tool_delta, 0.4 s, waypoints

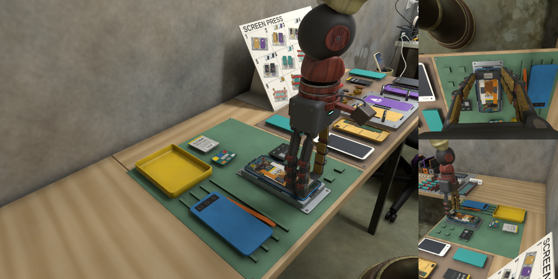R 168 380 453, 0 100 0, -75 0 -67, 67. Camera 437, -5 52 85, 100 9 0

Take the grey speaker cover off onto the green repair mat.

R506441501500500500492
